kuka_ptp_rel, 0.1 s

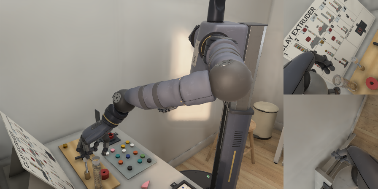R joints -60 19 -12 127 -69 -15 -124, 272 -201 96, 94 32 11, 20 -25 -95, 96, tips 15 -12 123, 21 106 124, 4 106 125, -13 107 122, -28 104 102. L joints 96 84 -118 110 48 -46 63, 493 447 176, 0 0 -100, -96 -26 0, 38, tips 15 -20 124, 24 -73 125, 6 -74 125, -10 -40 66, -22 -39 59. Torso joints 728. Base. Camera 279 1027 638, 9 -92 -38, -100 -10 0

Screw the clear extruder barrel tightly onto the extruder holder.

L: PTP_REL {A1 -0.75, A2 -0.52, A3 -0.16, A4 -0.35, A5 -0.88, A6 0.55, A7 1.04}
L: GRIP(38.7)
